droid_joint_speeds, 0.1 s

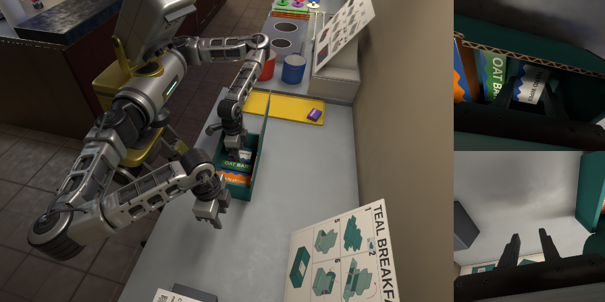R joints 97 82 -85 126 90 -91 43, 370 -327 125, 21 1 -98, -2 100 0, 36. L joints 97 13 -106 116 79 -77 106, 349 -4 18, 21 0 -98, -3 100 0, 49. Torso joints 315. Base. Camera 476 -637 753, -18 64 -74, 96 27 0

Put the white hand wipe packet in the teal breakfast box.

[0.00, 0.00, 0.00, 0.00, 0.00, 0.00, 0.00, 0.68, 0.00, 0.00, 0.00, 0.00, 0.00, 0.00, 0.00, 0.45, 0.000, 0.000, 0.000, 0.00]
